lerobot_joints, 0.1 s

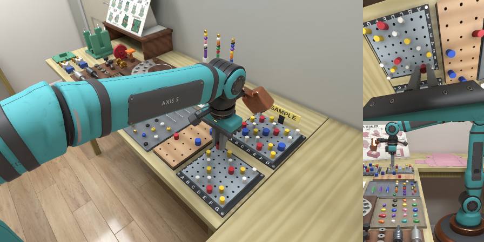R joints -5 -5 110 0 75 1, 593 51 52, 0 0 -100, -8 100 0, 15. Camera 232 -296 565, 42 64 -65, 80 -59 -6
{"j1.pos": -5.4, "j2.pos": -5.3, "j3.pos": 109.7, "j4.pos": 0.2, "j5.pos": 75.4, "j6.pos": 0.7, "grip.pos": 14}

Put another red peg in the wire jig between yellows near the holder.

{"j1.pos": -5.2, "j2.pos": -5.1, "j3.pos": 111.1, "j4.pos": 0.0, "j5.pos": 73.9, "j6.pos": 0.4, "grip.pos": 0}
